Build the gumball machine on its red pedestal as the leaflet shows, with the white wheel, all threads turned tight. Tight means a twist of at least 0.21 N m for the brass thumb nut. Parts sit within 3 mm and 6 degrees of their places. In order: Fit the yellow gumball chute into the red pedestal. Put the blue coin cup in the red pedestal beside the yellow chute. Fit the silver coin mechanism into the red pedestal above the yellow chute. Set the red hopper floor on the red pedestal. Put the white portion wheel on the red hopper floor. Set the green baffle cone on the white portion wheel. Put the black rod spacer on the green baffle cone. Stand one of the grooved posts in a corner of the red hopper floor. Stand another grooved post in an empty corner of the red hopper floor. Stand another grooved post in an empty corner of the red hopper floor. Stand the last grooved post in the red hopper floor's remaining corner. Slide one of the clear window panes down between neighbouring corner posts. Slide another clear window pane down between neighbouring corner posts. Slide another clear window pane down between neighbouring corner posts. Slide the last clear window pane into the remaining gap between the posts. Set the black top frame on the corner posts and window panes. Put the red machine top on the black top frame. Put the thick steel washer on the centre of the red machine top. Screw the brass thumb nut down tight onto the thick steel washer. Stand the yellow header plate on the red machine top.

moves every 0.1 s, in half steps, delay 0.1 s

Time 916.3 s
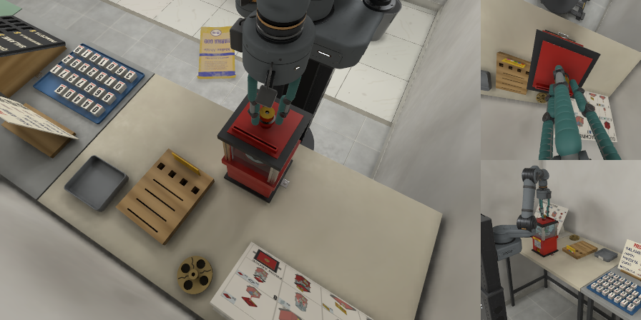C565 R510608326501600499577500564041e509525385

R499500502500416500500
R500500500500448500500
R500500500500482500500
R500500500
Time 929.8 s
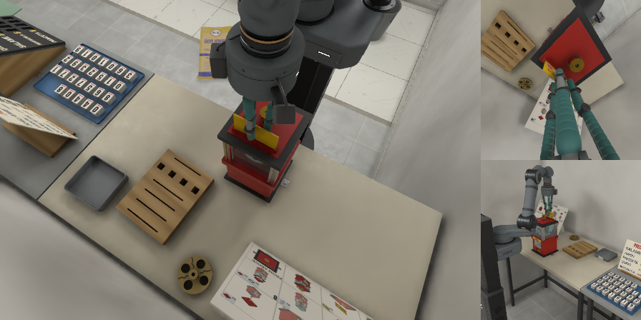C565 R504602316500600499554501584026e508527377

R512434522502500501540
R528442547502500501540
R544454571502500501540
R547466582502500499540
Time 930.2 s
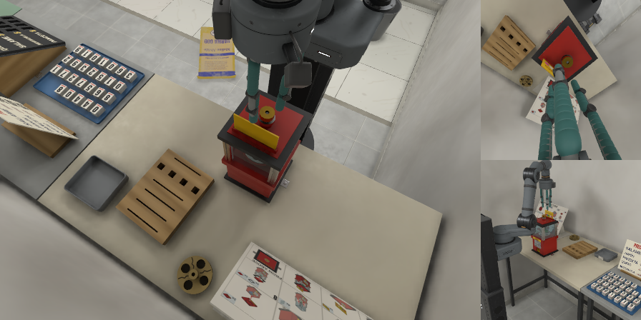C565 R509589324500600499554501584056e511523386

R543474577502500499540
R532484557
R525490538
R513496520
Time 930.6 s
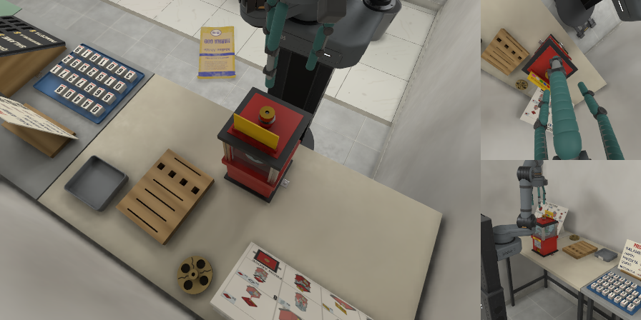C565 R517583338500600499554501584091e512521397

hold
hold
hold
hold
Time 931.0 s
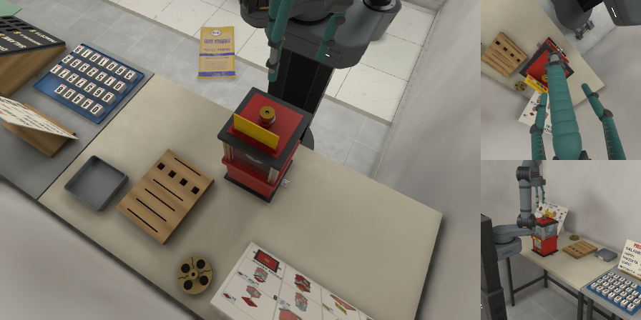C565 R518583340500600500554500584100e512521398

hold
hold
hold
hold
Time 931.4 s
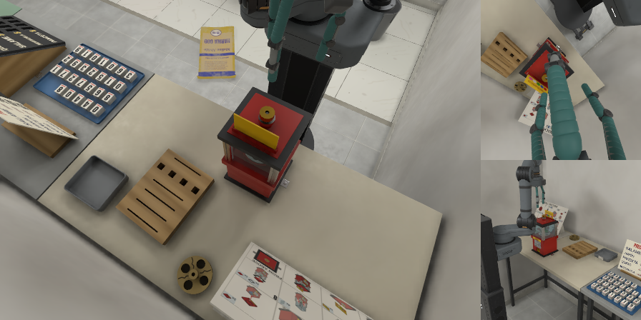C565 R518583340500600500554500584100e512521398

hold
hold
hold
hold
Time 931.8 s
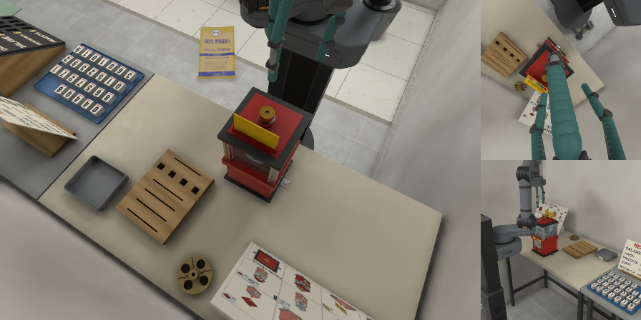C565 R518583340500600500554500584100e512521398

done
